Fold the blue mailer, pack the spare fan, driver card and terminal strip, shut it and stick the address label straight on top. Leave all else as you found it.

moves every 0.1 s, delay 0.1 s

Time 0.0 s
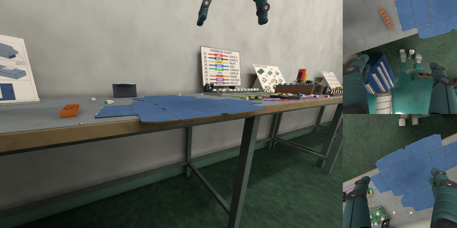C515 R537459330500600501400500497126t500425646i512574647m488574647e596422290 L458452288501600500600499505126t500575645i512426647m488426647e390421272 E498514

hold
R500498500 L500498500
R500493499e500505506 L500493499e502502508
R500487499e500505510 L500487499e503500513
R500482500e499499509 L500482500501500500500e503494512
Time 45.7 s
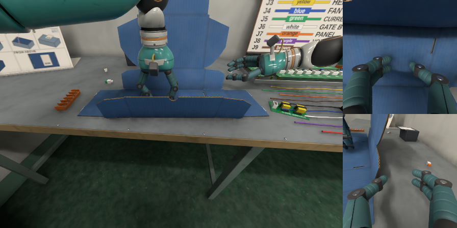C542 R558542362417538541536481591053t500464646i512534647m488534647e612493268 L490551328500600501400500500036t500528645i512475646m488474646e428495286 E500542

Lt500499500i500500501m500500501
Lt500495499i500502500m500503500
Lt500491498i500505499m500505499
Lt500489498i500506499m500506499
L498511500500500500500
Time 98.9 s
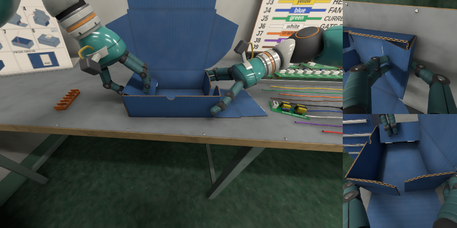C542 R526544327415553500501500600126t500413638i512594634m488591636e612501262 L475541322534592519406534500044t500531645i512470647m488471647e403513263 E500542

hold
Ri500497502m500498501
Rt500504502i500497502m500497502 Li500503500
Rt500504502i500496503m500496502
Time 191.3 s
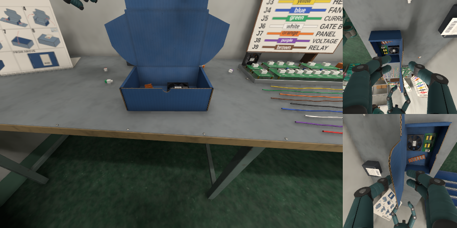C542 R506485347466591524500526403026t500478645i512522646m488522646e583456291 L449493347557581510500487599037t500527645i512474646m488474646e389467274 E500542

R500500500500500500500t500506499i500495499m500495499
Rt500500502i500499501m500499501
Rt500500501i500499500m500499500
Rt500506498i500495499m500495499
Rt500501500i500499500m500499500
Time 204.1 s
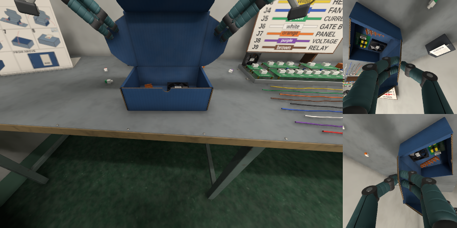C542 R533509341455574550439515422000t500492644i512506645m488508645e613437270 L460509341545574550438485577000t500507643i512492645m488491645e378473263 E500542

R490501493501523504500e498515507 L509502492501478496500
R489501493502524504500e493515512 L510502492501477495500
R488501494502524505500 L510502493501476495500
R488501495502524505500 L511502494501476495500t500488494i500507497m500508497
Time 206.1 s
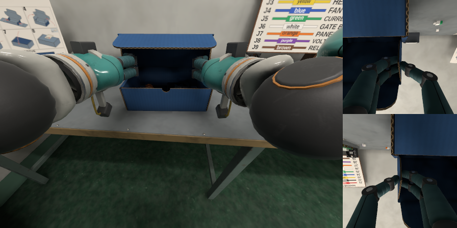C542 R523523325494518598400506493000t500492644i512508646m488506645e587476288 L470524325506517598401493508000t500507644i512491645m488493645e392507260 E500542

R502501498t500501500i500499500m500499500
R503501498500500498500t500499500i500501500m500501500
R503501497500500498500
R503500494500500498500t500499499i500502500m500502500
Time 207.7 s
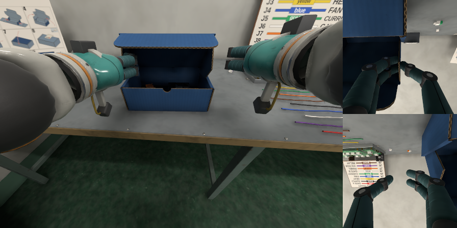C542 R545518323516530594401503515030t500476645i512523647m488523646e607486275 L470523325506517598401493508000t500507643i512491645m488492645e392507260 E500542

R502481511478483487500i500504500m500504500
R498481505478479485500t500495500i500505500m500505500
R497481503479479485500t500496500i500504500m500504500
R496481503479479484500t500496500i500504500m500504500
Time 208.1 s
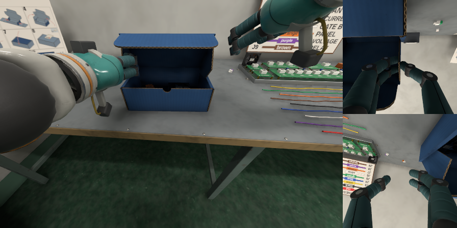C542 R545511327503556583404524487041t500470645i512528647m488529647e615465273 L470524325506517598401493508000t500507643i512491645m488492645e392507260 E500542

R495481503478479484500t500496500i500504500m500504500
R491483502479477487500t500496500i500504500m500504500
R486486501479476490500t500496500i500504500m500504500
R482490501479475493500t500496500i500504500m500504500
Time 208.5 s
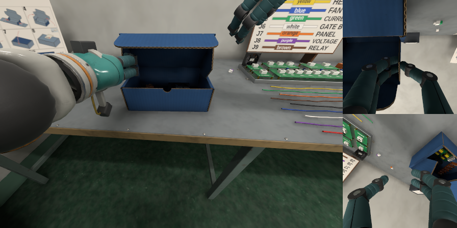C542 R541504327494578562421534449050t500466645i512533647m488533647e616448270 L470524325506517598401493508000t500507643i512491645m488492645e392507260 E500542

R478492501479474495500t500496500i500504500m500504500
R476493500479473497500t500496500i500504500m500504500
R474494500479473497500t500496500i500504500m500504500
R473495500479473496500t500496500i500504500m500504500e466499524
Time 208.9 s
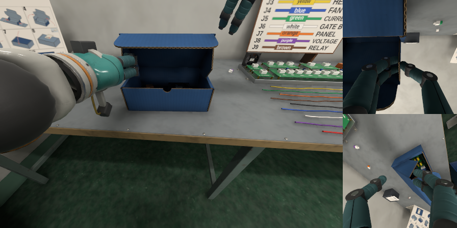C542 R532500327482594530450518415059t500461645i512537647m488537647e610443275 L470524325506517598401493508000t500507643i512491645m488492645e392507260 E500542

R471497500479474496500t500496500i500504500m500504500
R466500500481478496500i500504500
R461505500483483494500t500497500i500504500m500504500
R456508500484486492500
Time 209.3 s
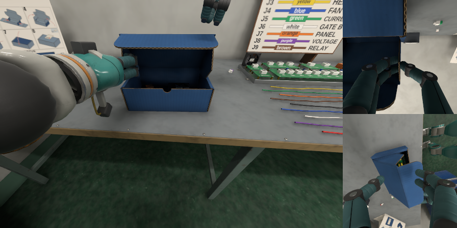C542 R516500326486599491486489402067t500457645i512542647m488541647e585445289 L470524325506517598401493507000t500507643i512491645m488492645e392507260 E500542

R455511500485488492500t500497500i500503500m500503500
R462514500488491493500e435510510
R472516500492494495500e448510504
R484517501496497497500e470511501
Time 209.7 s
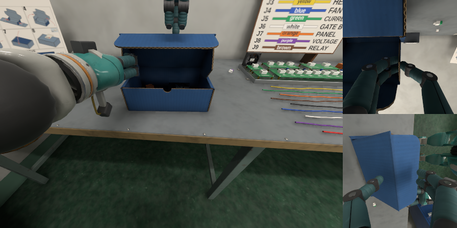C542 R501504325498596473497472404072t500455645i512544647m488544647e562449294 L470524325506517598401493508000t500507643i512491645m488492645e392507260 E500542

R494517501e489509500
R499513500500500500500 Lt500487494i500509497
hold
hold
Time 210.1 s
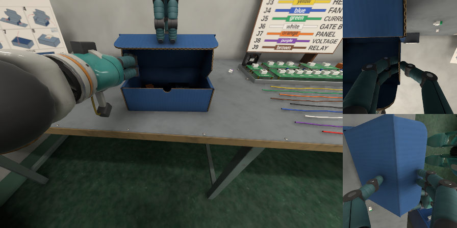C542 R498510326500596470499470404073t500454645i512544647m488544647e554453294 L470524325506517598401493508000t500507644i512491645m488492645e392507260 E500542

hold
R501502500t500500501 L500500501500500501500t500494497i500505498m500504498
R501502499 L500500501500501501500t500500499i500501500m500501500
R501502499500500500500 L500499500500502501500t500501500i500499500m500499500
R501502499 L500499500500503502500
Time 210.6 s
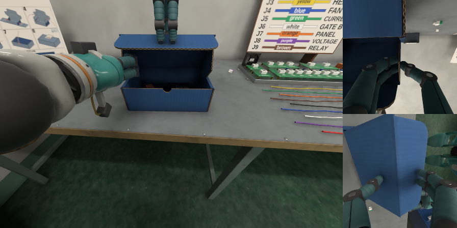C542 R498510326500596471499471404073t500454646i512544647m488544647e554453294 L470524325507518598401492508000t500508644i512491646m488492645e392507260 E500542

R502502499500501500500 L500499497t500501500i500498500m500498500
L499498492500502501500t500499500i500499500m500499500
R502503498500500500500 L498497485t500504500i500496500m500496500e495498497
R501503498501500500500 L497496479i500497500e496501495
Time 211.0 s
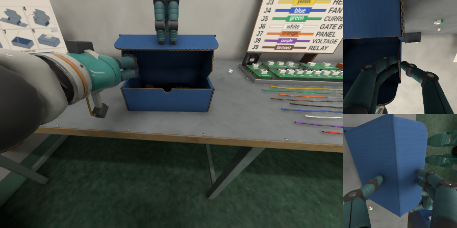C542 R498510325500596472498472404073t500454646i512544647m488544647e555452294 L470523323510518598401490512003t500509644i512489646m488490646e390506259 E500542

R501503499504500500500t500504500i500497500m500497500 L497496476t500507500i500496500m500495500e497504493
R501503499507500500500t500508500i500494500m500494500 L494496477501499499500t500506501i500497501m500495501e494503490
R502504499508501500500t500514498i500489499m500489499 L480499488503500495500t500506501i500496501m500495501
R501505499508501499500t500511498i500491499 L467501502504500491500t500505501i500496501m500495501
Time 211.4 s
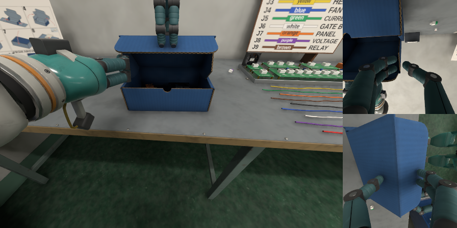C542 R498511325500597478499478403070t500456646i512543647m488543647e559451294 L468521313510517598401491512013t500515644i512485646m488486646e388506256 E500542

R500505499508500499500t500508499m500493500 L464500513500500487500
R499504499509500500500t500502500m500497500 L470497520494500485500t500503500i500497500m500497500
R500504500510500500500t500499500i500501500m500501500 L478494526488500483500e481463497
R500504500510500500500t500498500 L485491529485499481500e487462504
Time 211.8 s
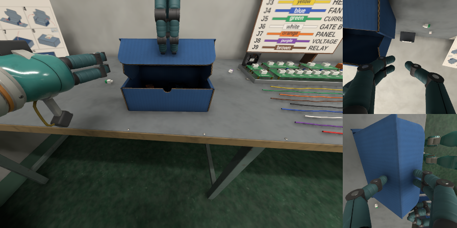C542 R499513325500600490498490400055t500464645i512535646m488536646e563450294 L455521318513516598401508512021t500520645i512482647m488481647e375496247 E500542

R500505500511500500500i500502500m500502500 L489490531484498481500
R500505500511500500500t500500501i500500501m500499500 L491490532483497481500
R500506500511500500500 L494491532483495481500
R500505501511500500500t500503501i500500501m500501501 L497492533484493481500t500501500i500499500m500499500
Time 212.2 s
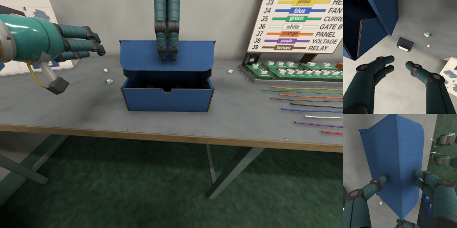C542 R498515325500600506498506400058t500462645i512537646m488537646e567448293 L449518331517534593408538503024t500521645i512480647m488480646e371482249 E500542

R500505500511500500500t500505499i500496500m500496500 L499493533484491482500
R500506500511500499500t500505499e502493499 L499493533484491482500
R500506500511500499500t500505499i500494500m500494500 L500493533484491482500
R500506500511500500500t500504500i500495500m500495500 L501495534483491482500e513489521
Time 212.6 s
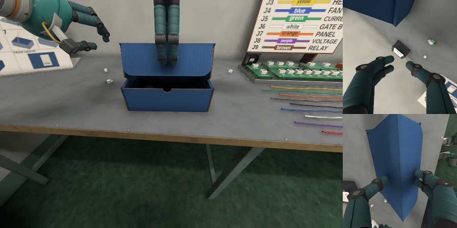C542 R498516325501597522498522403052t500466645i512536646m488536646e568445293 L448514345518549585423561481025t500522645i512480647m488480647e374476256 E500542

R501504501507500500500 L504495535484489483500e518491525
R501503502503500500500 L508497536484487484500
R500502502t500497501m500499501 L511501537484486486500
L514500539484486486500
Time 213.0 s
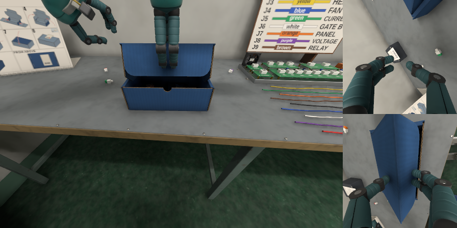C542 R498517325500595532498532405046t500469645i512533646m488532646e569444292 L450512360520564575446571454025t500522645i512479647m488479647e382473267 E500542

Rt500497501m500499501 L515501540485485486500
Rt500499500 L514500537486486487500
Ri500498501 L508501522491491493500
Rm500498500 L502501507497497498500
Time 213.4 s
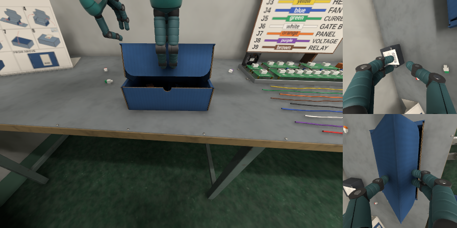C542 R498517325501595532498532405049t500467646i512532646m488533647e569444292 L456513376520575563473566430025t500522645i512479647m488479647e398474280 E500542

R500501500t500501500
hold
Ri500499500
Rt500502500
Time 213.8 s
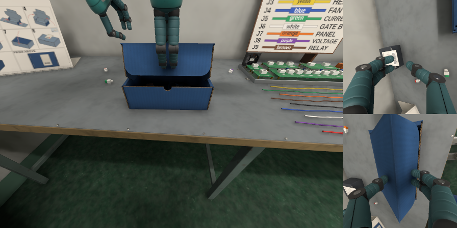C542 R498517325501595532498532405049t500466646i512531647m488532647e569444292 L456513378520577561476564427025t500522645i512479647m488479647e401474282 E500542

R500503500503500500500t500504499i500496499m500497499
R500505499508500500500t500506499i500494499m500495499
R501507499511500499500
R501508499512500499500t500506499
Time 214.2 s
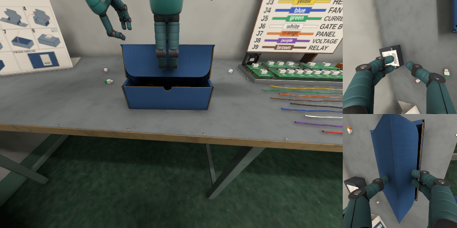C542 R498518325501592539498539408046t500467645i512530646m488530646e569444292 L456513378520577561476564427025t500522645i512479647m488479647e400474282 E500542

R501509498512501499500
R501511496513501500500 L500500501
R500509497511500500500m500497500
R500505499
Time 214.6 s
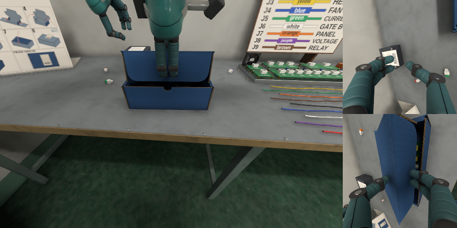C542 R499522324501584555498555416042t500469645i512528646m488529646e567445293 L456513378520577561476564427025t500522645i512479647m488479647e401474282 E500542

Rt500505499i500496500m500496500
L500500500
Rt500506499
hold
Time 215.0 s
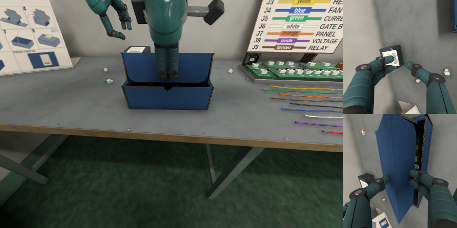C542 R499522324501582557498557418041t500469645i512527646m488527646e566446293 L456513378520577561476564427025t500522645i512479647m488479647e401474282 E500542

Rt500504500i500498500m500499500
R501504499502500500500t500502500i500499500
R501510496506500499500m500501500
R500512495t500501500i500499500m500500499
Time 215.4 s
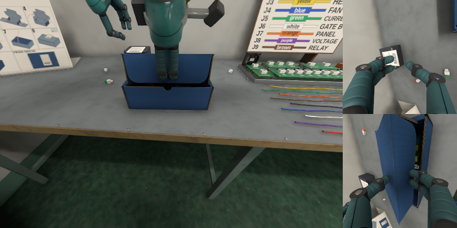C542 R499523323501581559498559419041t500469646i512527647m488528647e566446293 L456513378520577561476564427025t500522645i512479647m488479647e400474282 E500542

R500510495498500500500t500501500i500499500m500499500
R500507496491500501500t500499500i500501500m500501500
R501505496486500501500t500499499i500502499m500502500
R501504496483500500500i500501500m500501500
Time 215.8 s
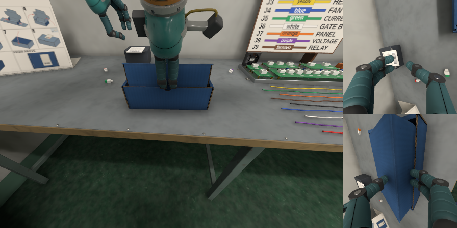C542 R498527321501584555498555416046t500466646i512529647m488529647e566449294 L456513378520577561476564427025t500522645i512479647m488479647e400474282 E500542

R500504496483500500500t500499500i500503500m500503500
R500504496483500500500t500497500i500506500m500506500
R500505496483501501500
R500506496482501501500t500497500i500506500m500506500
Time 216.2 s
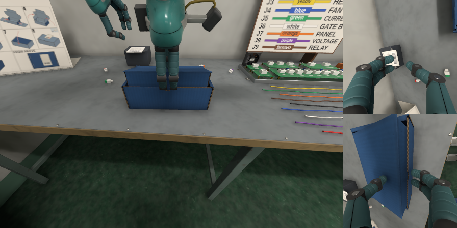C542 R499528319501595533498533405054t500462646i512533647m488533646e568449293 L456513378520577561476564427025t500522645i512479647m488479647e400474282 E500542

R500507496482500501500t500498500e499507501
R500508497483500501500t500497500i500504500m500504500
R500507498484500501500
R500506498488500500500
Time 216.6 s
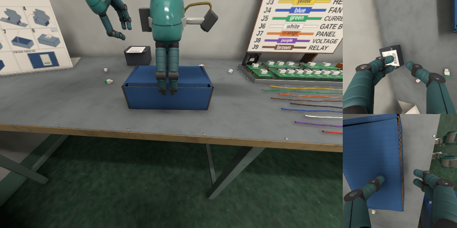C542 R499531317500600508497508400064t500457645i512538647m488538646e568452294 L456513378520577561476564427025t500522645i512479647m488479647e401474282 E500542

R500505498494500500500
Rt500502500
R500503499t500503500
Rt500504500
Rt500505500
